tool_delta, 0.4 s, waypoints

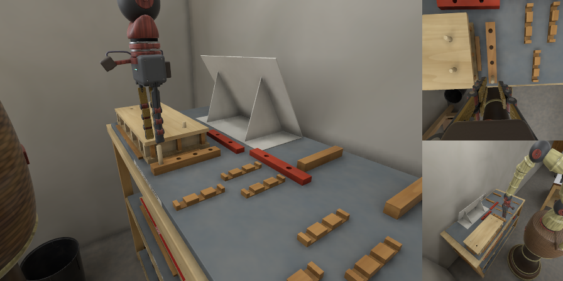R -140 193 526, 0 100 0, 51 1 -86, 28. Base. Camera 321, -1 38 92, 100 3 0

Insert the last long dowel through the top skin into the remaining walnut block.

R498500534 B500500500
